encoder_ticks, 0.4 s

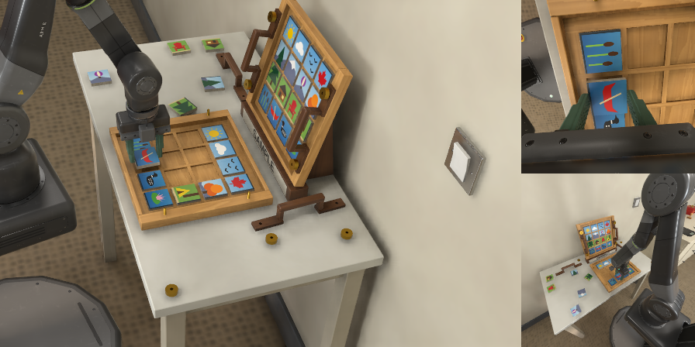R joints -1 31 122 4 25 -81, 365 -54 862, 4 3 -100, 98 -20 4, 53. Torso joints 455. Base. Camera -175 -1270 2019, 43 60 -67, 85 -52 8
2039,2403,3434,2095,2327,1123,53,455,0,0,2048

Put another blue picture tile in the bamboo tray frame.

2035,2414,3436,2096,2314,1126,43,455,0,0,2048
